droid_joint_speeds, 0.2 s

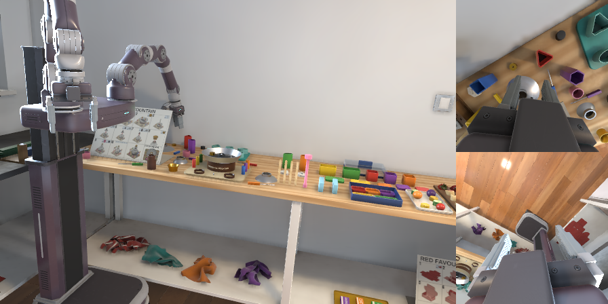R joints 46 3 20 115 0 42 0, 276 -407 1137, 0 0 -100, -71 -70 0, 94. L joints 86 54 19 69 12 27 -45, 118 715 945, 11 19 -98, 78 -63 -4, 44. Torso joints 825. Base. Camera 922 -1208 1337, -24 94 -25, 96 26 6

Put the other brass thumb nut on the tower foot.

[0.00, 0.00, 0.00, 0.00, 0.00, 0.00, 0.00, 0.00, 0.22, 0.68, -0.22, -0.64, -0.05, 0.10, 0.56, 0.53, 0.000, 0.000, 0.000, 0.00]
